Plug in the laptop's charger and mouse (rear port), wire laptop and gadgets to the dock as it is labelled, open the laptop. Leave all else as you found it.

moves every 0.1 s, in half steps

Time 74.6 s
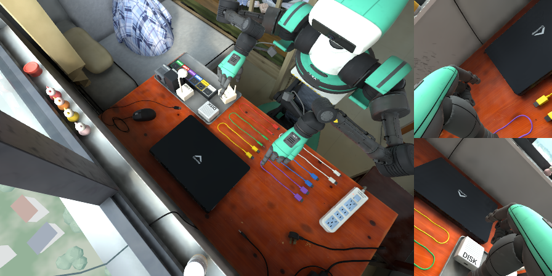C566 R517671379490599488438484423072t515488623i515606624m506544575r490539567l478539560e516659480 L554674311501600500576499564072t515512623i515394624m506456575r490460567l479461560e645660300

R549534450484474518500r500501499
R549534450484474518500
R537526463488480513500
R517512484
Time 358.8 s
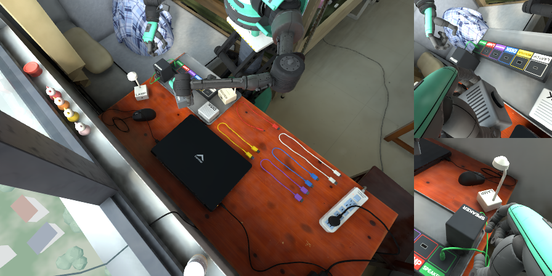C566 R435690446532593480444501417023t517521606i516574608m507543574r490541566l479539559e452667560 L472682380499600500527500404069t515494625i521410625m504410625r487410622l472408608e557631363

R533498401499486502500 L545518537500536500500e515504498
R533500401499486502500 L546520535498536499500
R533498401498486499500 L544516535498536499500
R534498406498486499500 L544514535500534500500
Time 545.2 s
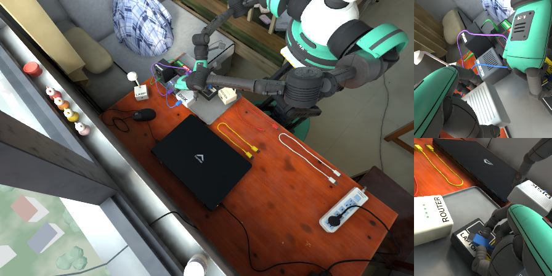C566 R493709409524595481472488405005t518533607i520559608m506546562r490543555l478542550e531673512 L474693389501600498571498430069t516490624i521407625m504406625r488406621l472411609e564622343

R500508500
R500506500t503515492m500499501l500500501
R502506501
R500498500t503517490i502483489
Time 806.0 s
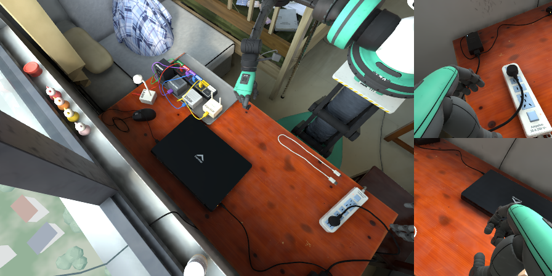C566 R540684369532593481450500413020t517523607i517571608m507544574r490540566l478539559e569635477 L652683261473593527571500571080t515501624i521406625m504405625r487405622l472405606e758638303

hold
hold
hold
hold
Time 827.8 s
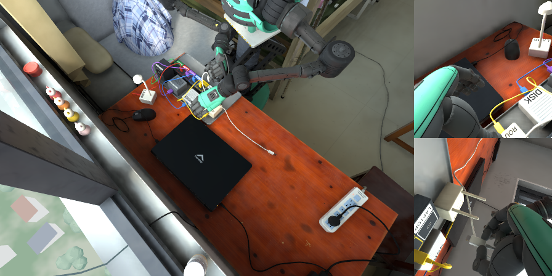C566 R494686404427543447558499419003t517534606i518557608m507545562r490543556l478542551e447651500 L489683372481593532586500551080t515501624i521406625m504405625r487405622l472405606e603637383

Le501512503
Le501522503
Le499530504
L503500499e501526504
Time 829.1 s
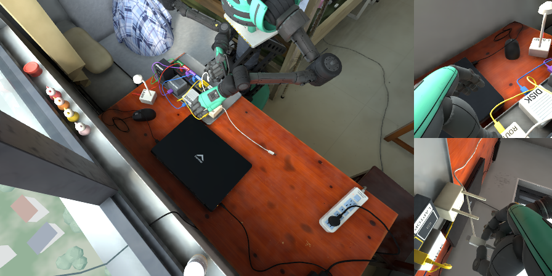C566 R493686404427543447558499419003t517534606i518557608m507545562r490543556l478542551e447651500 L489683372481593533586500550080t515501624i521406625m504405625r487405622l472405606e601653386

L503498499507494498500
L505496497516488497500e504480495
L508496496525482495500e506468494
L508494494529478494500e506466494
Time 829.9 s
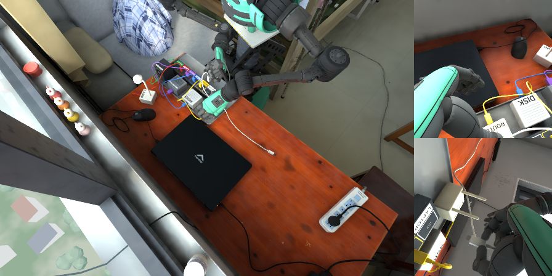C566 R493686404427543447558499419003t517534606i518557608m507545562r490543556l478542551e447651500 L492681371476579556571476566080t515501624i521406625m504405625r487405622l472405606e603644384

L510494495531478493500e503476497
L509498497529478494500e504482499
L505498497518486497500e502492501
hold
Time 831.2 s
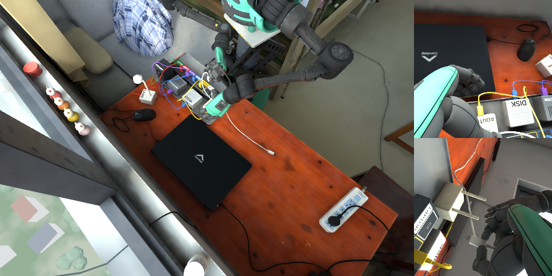C566 R493686404427543447558499419003t517534606i518557608m507545562r490543556l478542551e447651500 L493678370468567567555456571080t515501624i521406625m504405625r487405622l472405606e603639383

L489486501513484493500
L485486502514482494500
L480484504514480494500
L477484507517476493500e483480486
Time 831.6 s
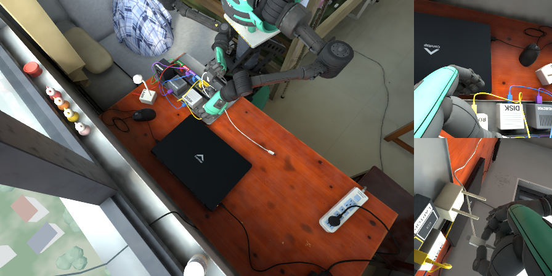C566 R493686404427543447558499419003t517534606i518557608m507545562r490543556l478542551e447652500 L489675370462562569543446572080t515501624i521406625m504405625r487405622l472405606e600636381

L474482511521474492500e479478485
L468482515523474493500e476482484
L462486520526472491500
L459486523530470492500
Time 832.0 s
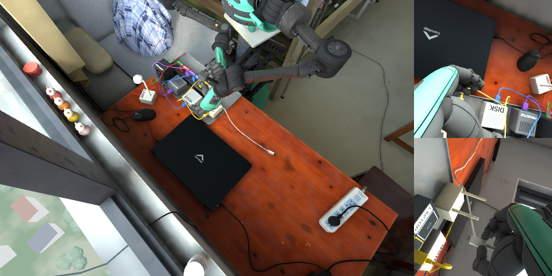C566 R494686404427543447558499419003t517534606i518557608m507545562r490543556l478542551e447651500 L483672373452553570525432569080t515501624i521406625m504405625r487405622l472405606e595632378

L458486529532470491500
L454486534536468490500e463496484
Re499506497 L452488540539468489500e459512483
L451490543543466490500e460522488
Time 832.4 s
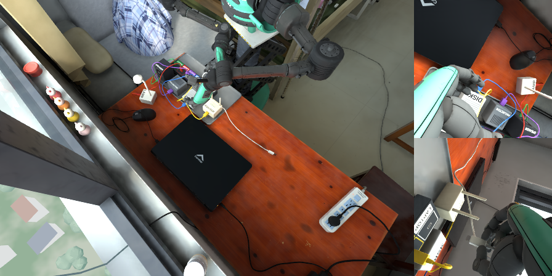C566 R493686404427543447558499418003t517534606i518557608m507545562r490543556l478542551e447652499 L473669379440540569507417555080t515501624i521406625m504405625r487405622l472405606e588631375

Re503490499 L446488552550462486500e454530486
L446488559557460484500e454538488
L451488556559460485500e456544493
L461492551560462483500e463552497
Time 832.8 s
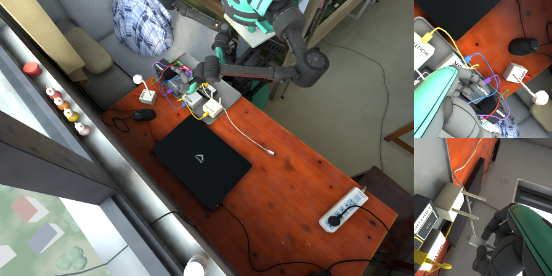C566 R494686404427543447558499419003t517534606i518557608m507545562r490543556l478542551e447651499 L462666390425523562486403520080t515501624i521406625m504405625r487405622l472405606e578638373

L468490542560462481500e470556501
L477492535565460478500e477562507
Rt500511494i503485489 L483492526568460477500e483566514
L493496517568460475500e492570519
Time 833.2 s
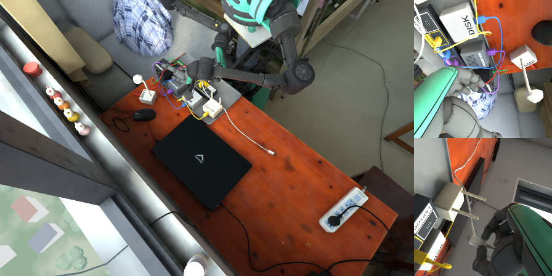C566 R493686404427543447558499419003t517534606i519557608m507545562r490543556l478542551e447651499 L456663397412511545473409469080t515501624i521406625m504405625r487405622l472405606e573651374

L503498505572458472500e499574525
L511502491572458470500e507574531
L522506477572460470500e515572538
L533514468573460468500e522570544
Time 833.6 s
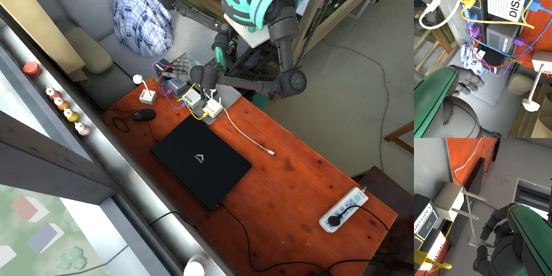C566 R493686404427543447558499419002t517534606i520557608m507545562r490543556l478542551e447651499 L457664395403513523474444422080t515501624i521406625m504405625r487405622l472405606e574666380

L544520461573460468500e529566549
L552526453571460468500e536562553
L562532448569460467500e539554556
L571536447566462468500e542546559
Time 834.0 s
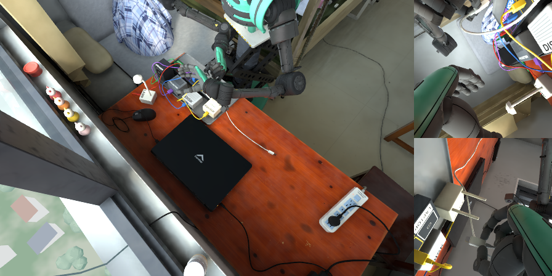C566 R493686404427543447558499419002t517534606i520557608m507545562r490543556l478542551e447651499 L468670385404529505494496400080t515501624i521406625m504405625r487405622l472405606e581679391

L579538447564462470500e546538560
L585540449561462471500e549530559
L590542453557464472500e549524559
L593540458552466474500e547516557
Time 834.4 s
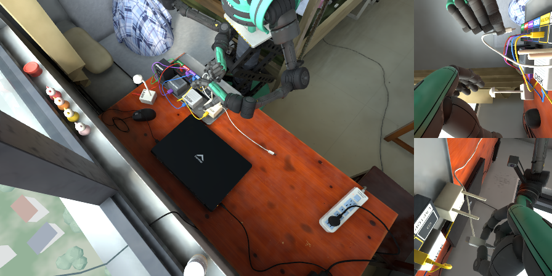C566 R493686404427543447558499419002t517534606i520557608m507545562r490543556l478542551e447651499 L486679374413549497524538411080t515501624i521406625m504405625r487405622l472405606e591686404

Rt502511494 L593536462549468478500e546510554
L592532468544470478500e543504551
L587528475539472481500e538500545
L580522479534476483500e535496542
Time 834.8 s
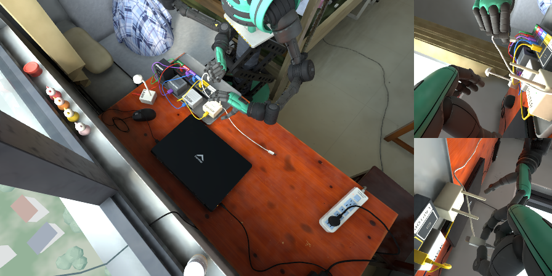C566 R493686404427543447558499419002t517534606i520557608m507545562r490543556l478542551e447651499 L506686367422562497549558435080t515501624i521406625m504405625r487405622l472405606e600687416

L572518483530478484500e530494537
L562514488525482487500e526494531
L553512491522484490500e521496526
L542508492517488493500e517496520
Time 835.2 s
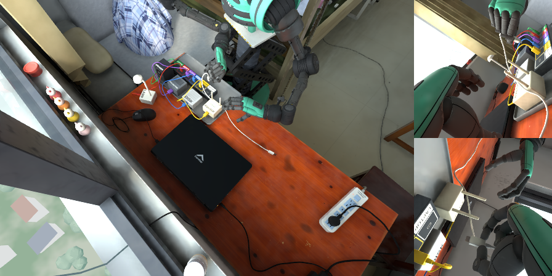C566 R493686404427543447558499419002t517534606i520557608m507545562r490543556l478542551e447651499 L520690364428570499563564456080t515501624i521406625m504405625r487405622l472405606e606686423

L531506495511492493500
L517504499506494495500
hold
L500498500
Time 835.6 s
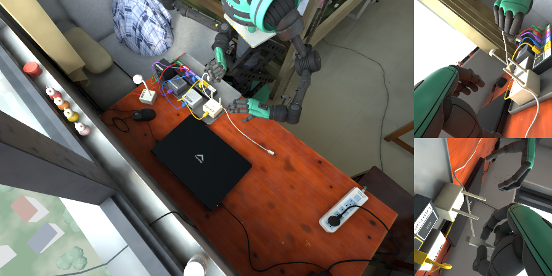C566 R493686404427543447558499419002t517534606i520557608m507545562r490543556l478542551e447651499 L525691364431572500567564463080t515501624i521406625m504405625r487405622l472405606e608685425

L500498500
hold
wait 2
L500500500500502500500
hold
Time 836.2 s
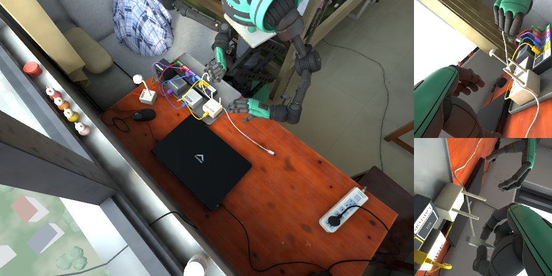C566 R493686404427543447558499419002t517534606i520557608m507545562r490543556l478542551e447651499 L525691364431572500567564462080t515501624i521406625m504405625r487405622l472405606e608685425

Rt503511495
hold
hold
hold
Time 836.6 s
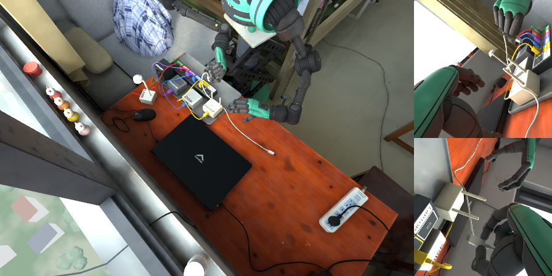C566 R493686404427543447558499419003t519533607i520557607m507545562r490543556l478542551e447651499 L525691363431572501566564462080t515501624i521406625m504405625r487405622l472405606e608685424

hold
hold
hold
Re498480493
R500498500e499452483
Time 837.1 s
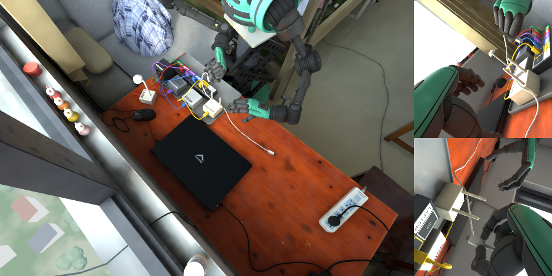C566 R493686404427543447558499419003t519533607i520557607m507545562r490543556l478542551e447650499 L525691364431572501566564462080t515501624i521406625m504405625r487405622l472405606e608685424

Re501432477
R502498501e506428475
R502498501e510428476
Re513428477
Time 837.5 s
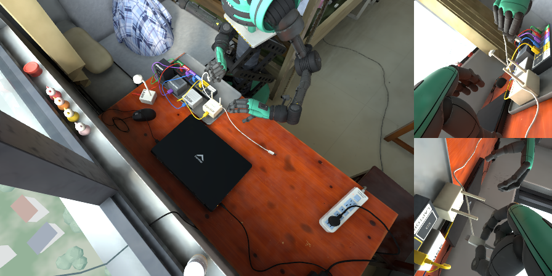C566 R494686404427543447558499419003t519533607i520557607m507545562r490543556l478542551e448635494 L525691363431572501566564462080t515501624i521406625m504405625r487405622l472405606e608685424

Re514442481
hold
hold
Rt501512493i502486490
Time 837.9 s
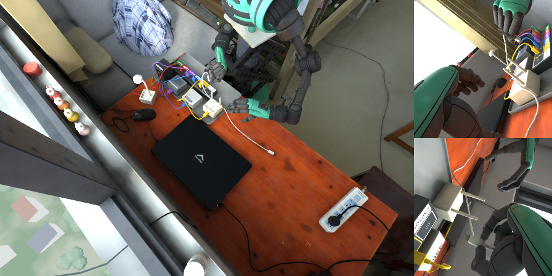C566 R494686404427543447558499419003t519533607i520557607m507545562r490543556l478542551e449628492 L525691363431572501566564462080t515501624i521406625m504405625r487405622l472405606e608685424

hold
hold
hold
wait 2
R498510499504500501500
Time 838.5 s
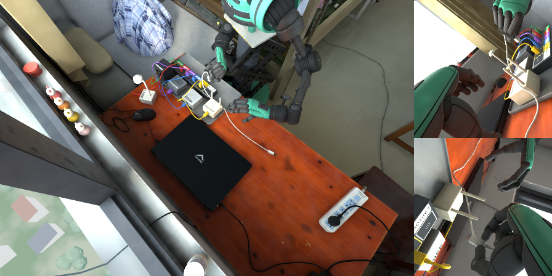C566 R494686404427543447558499419003t520533607i519557607m507545562r490543556l478542551e449628492 L525691363431572501566564462080t515501624i521406625m504405625r487405622l472405606e608685424

R498524499507500504500e501520498
R500536500513500506500e501536498
R499542502515500505500t499512494i503487491e503546499
R499546502515500505500e502548501
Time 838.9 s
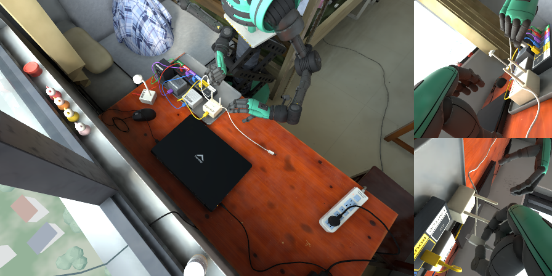C566 R493693405425545451558508419003t519533607i519557607m507545562r490543556l478542551e450634491 L525691363431572501566564462080t515501624i521406625m504405625r487405622l472405606e608685424

R500544500513500504500e504550501
R502536501510500503500e503542503
R502526501e503532505
R499514502e501518504
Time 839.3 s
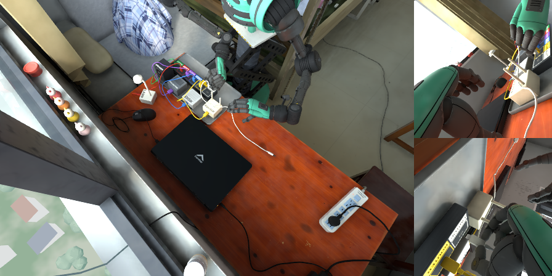C566 R493700405424546454558515420003t519533607i519557607m507545562r490543556l478542551e451643492 L525691363431572501566564462080t515501624i521406625m504405625r487405622l472405606e608685424

Re499506502
hold
hold
hold
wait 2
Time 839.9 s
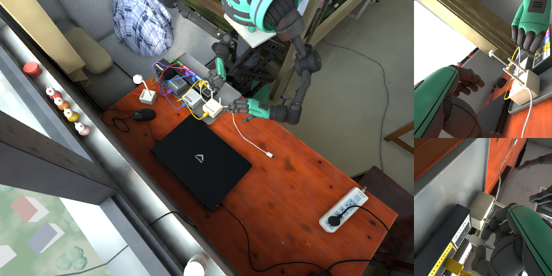C566 R493701405424546454558514420003t519533607i519557607m507545562r490543556l478542551e450644492 L525691364431572501566564462080t515501624i521406625m504405625r487405622l472405606e608685424

R500500500499498502500
R499500497499492504500e495506509
R497502495496486505500
R494504492492480506500e483518526
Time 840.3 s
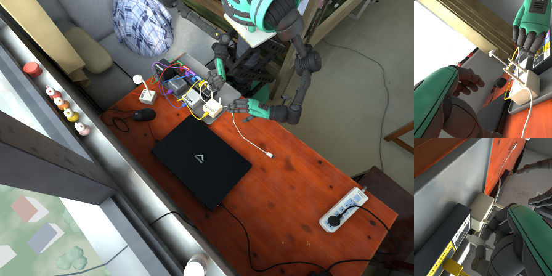C566 R493701404426544450561515422003t519533607i519557607m507545562r490543556l478542551e449645493 L525691363431572501566564462080t515501624i521406625m504405625r487405622l472405606e608685424

R494504492491476508500e480514529
R494504494494478506500t499514492i503485490
R495502494494484505500t499513493i503487491
hold
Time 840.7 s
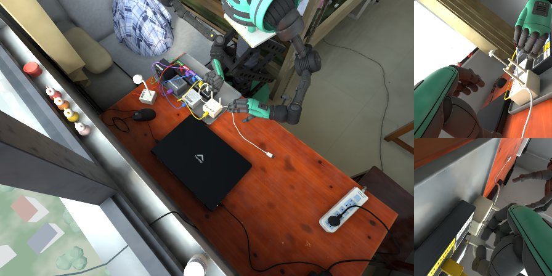C566 R492702402432538437572514432003t518533607i519557607m507545562r490543556l478542551e446646498 L525691364431572500566564462080t515501624i521406625m504405625r487405622l472405606e608685424

hold
R500500500500498500500
hold
hold
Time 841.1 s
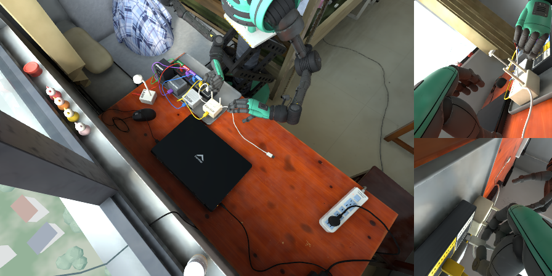C566 R492702402433537435573513433003t518533607i518557607m507545562r490543556l478542551e446646499 L525691363431572501566564462080t515501624i521406625m504405625r487405622l472405606e608685424

hold
hold
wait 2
R502500501501500498500
R502502501501500496500
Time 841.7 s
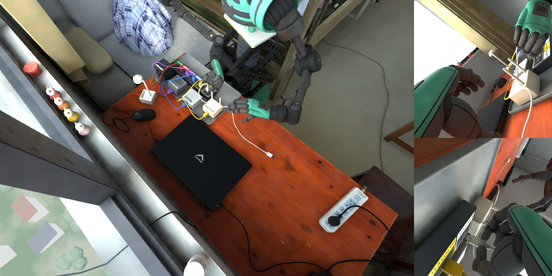C566 R493702402433538436573513433003t518533607i518557607m507545562r490543556l478542551e446646499 L525691363431572501566564462080t515501624i521406625m504405625r487405622l472405606e608685424

R502504501
R500504500
hold
R500502500
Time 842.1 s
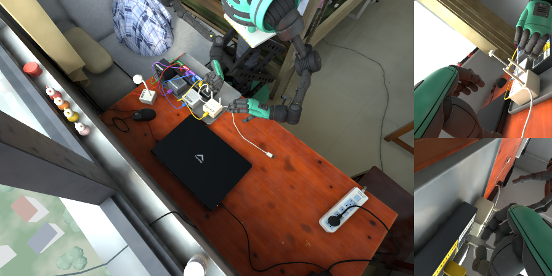C566 R493703402434539436573513433003t518533607i518557607m507545562r490543556l478542551e446647499 L525691363431572501566564462080t515501624i521406625m504405625r487405622l472405606e608685424

R500504500
hold
R500504500
hold
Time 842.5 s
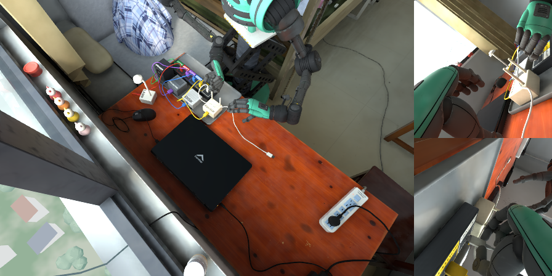C566 R493703402434539436573513433003t517533607i518557607m507545562r490543556l478542551e446647499 L525691364431572501566564462080t515501624i521406625m504405625r487405622l472405606e608685424

R500504500e499510504
Rt501516491i504484489e500516508
R499504502t502519488i504481486e499520510
R499504502t503521486i505479483e500518508
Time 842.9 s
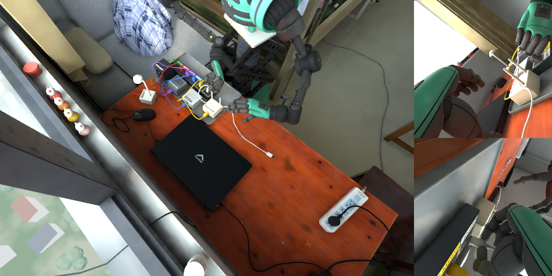C566 R493704402434539436573513433003t517534607i518557608m507545562r490543556l478542551e446650500 L525691363431572500566564462080t515501624i521406625m504405625r487405622l472405606e608685424

R499506502t504524484i506477481
Rt504526481i506475478
Rt505528479i506474476
hold
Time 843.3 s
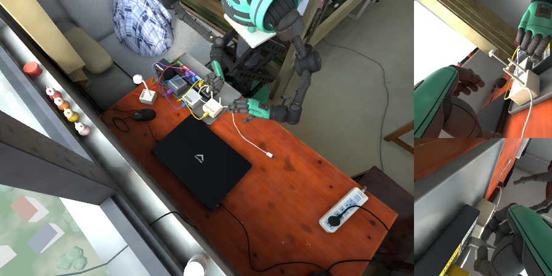C566 R493704402434539436573512433002t516534607i519558608m507545562r490543556l478542551e446651500 L525691364431572500566564462080t515501624i521406625m504405625r487405622l472405606e608685424

hold
hold
R497502501495500496500
R497500503490500491500
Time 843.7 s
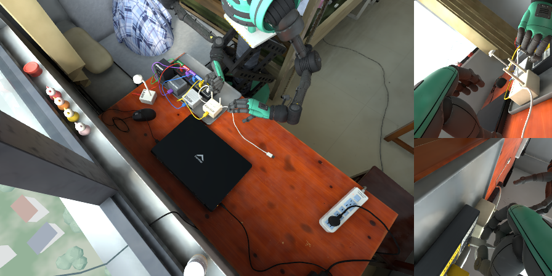C566 R493704402434538435573511433002t516535606i519558608m507545562r490543556l478542551e446652501 L525691364431572501566564462080t515501624i521406625m504405625r487405622l472405606e608685424

R495500503489500488500
R495502503489500488500
R495502503488500490500
R496504505490500491500
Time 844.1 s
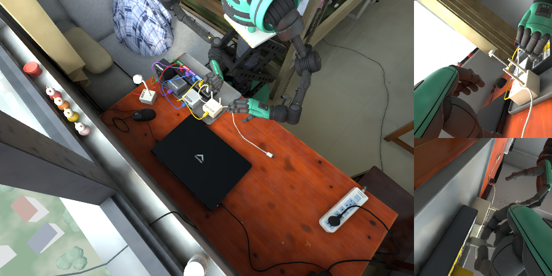C566 R493704402438539432574499432002t516535606i519558608m507545562r490543556l478542551e445656505 L525691364431572501566564462080t515501624i521406625m504405625r487405622l472405606e608685424

R497504503494500494500
hold
hold
R496504501498500499500
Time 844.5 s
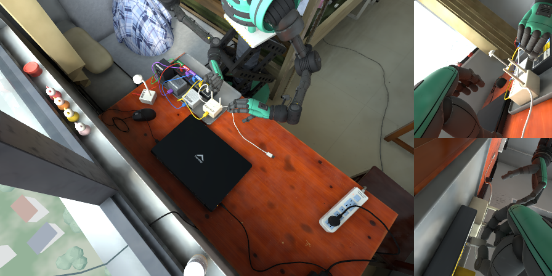C566 R493704402439538431574495433002t516535606i519558608m507545562r490543556l478542551e445658507 L525691364431572500566564462080t515501624i521406625m504405625r487405622l472405606e608685424

R495504503497500497500
R495504503
R495504503
Rt506526480
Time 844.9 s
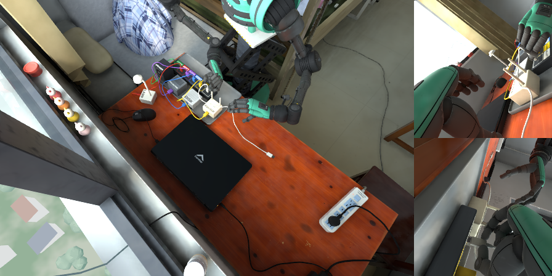C566 R492704403440538430574493433002t516535606i519559608m507545562r490543556l478542551e445659508 L525691364431572500566564462080t515501624i521406625m504405625r487405622l472405606e608685424

R496506501
hold
hold
R496506501500500500500
hold
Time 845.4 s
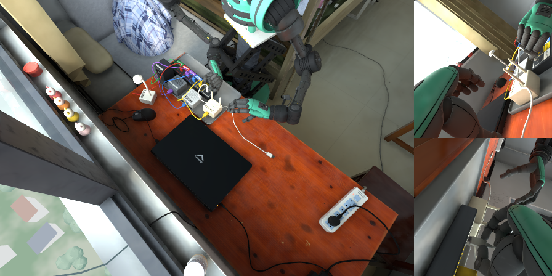C566 R492704402440538430574493433002t516535606i519558608m507545562r490543556l478542551e444659508 L525691364431572500566564462080t515501624i521406625m504405625r487405622l472405606e608685424

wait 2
R495508503
R495510503
hold
R495512503
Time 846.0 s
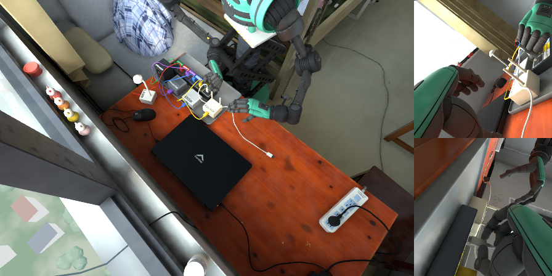C566 R492704403440538430574493433002t516535606i519559608m507545562r490543556l478542551e445659509 L525691364431572500566564462080t515501624i521406625m504405625r487405622l472405606e608685424

hold
hold
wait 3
R496512501
hold
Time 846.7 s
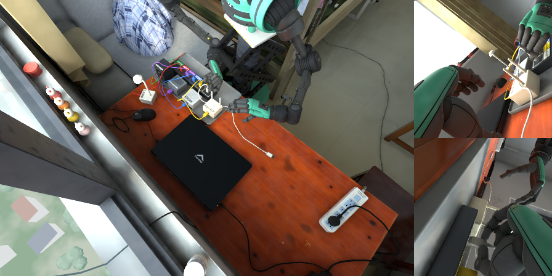C566 R492704402440538430574493433002t516535606i519559608m507545562r490543556l478542551e445660509 L525691364431572500566564462080t515501624i521406625m504405625r487405622l472405606e608685424

R496512501
hold
R496510501
R496510501
Rt507526480i507473476 L498500499
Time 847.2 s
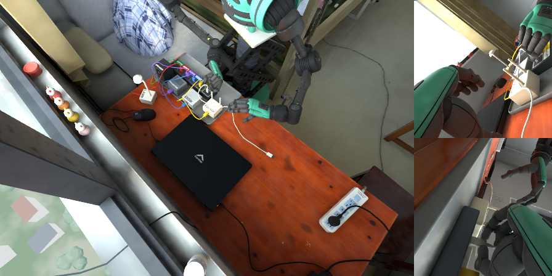C566 R492705402440538430574493433002t516535606i519559608m507545562r490543556l478542551e445660508 L525691364431572500566564462080t515501624i521406625m504405625r487405622l472405606e608685424

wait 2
R496510501
hold
R496512501
hold
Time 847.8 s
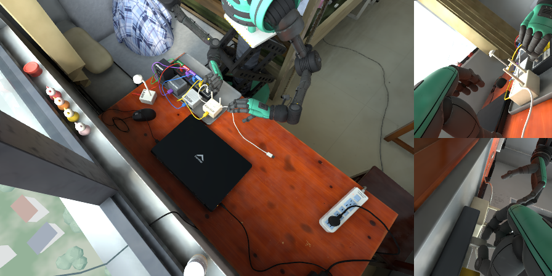C566 R492705402440537430574493433002t515535606i518559608m507545562r490543556l478542551e445660508 L525691364431572500566564462080t515501624i521406625m504405625r487405622l472405606e608685424

R496508501
R498504499
R498502499
R500500500
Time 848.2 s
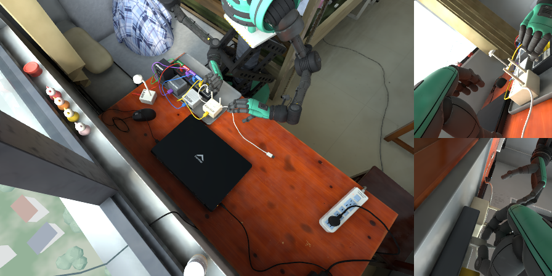C566 R492705403440538430574493433002t515535606i518559608m507545562r490543556l478542551e445660508 L525691364431572501566564462080t515501624i521406625m504405625r487405622l472405606e608685424

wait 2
Rt504515492i503484490
R501500498t499500500i500499500
Rt500499500i500501500
Rt500498500i499502500
R498500499t500498500i499503500
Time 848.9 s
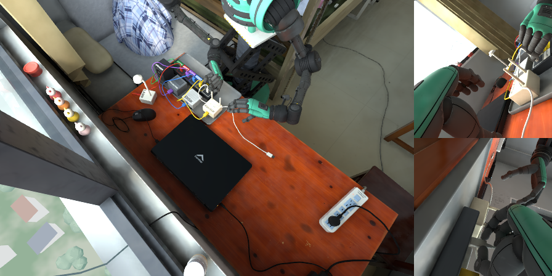C566 R493705402440538430574493433003t515534606i519559608m507545562r490543556l478542551e445660508 L525691364431572500566564462080t515501624i521406625m504405625r487405622l472405606e608685424

Rt500498500
R498498499t500497500
hold
R498496499
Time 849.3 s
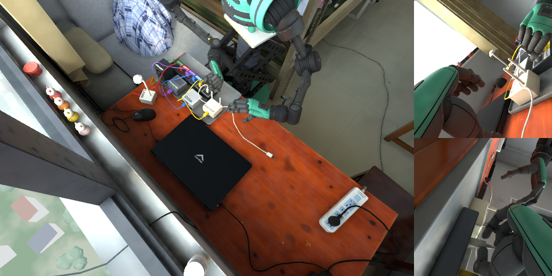C566 R493705402440538430574493433006t516533606i518561608m507545562r490543556l478542551e445660508 L525691363431572501566564462080t515501624i521406625m504405625r487405622l472405606e608685424

R498494499
R498492499t500497501
hold
hold
